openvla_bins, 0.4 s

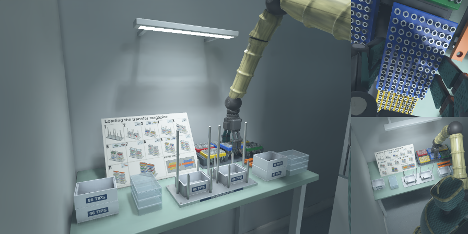R 307 152 1055, 1 98 19, 41 17 -90, 73. Base. Camera 423, 0 -98 -18

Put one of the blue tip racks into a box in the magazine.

120 64 104 128 128 128 140 128 128 128
